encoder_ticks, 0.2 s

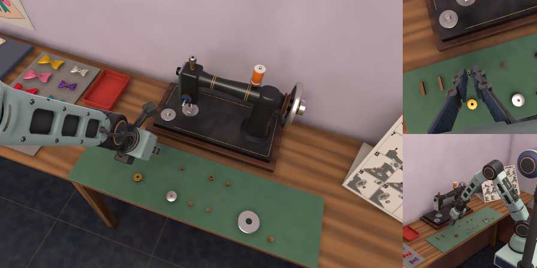R joints -17 33 -13 116 4 8 6, 577 26 75, 41 -6 -91, -6 -100 4, 13. Torso joints 378. Base. Camera 244 -183 750, 53 12 -84, 31 -95 6
1856,2422,1898,3369,2096,2137,2114,13,378,0,0,2048

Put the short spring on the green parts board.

1908,2446,1948,3292,2099,2293,2088,0,378,0,0,2048
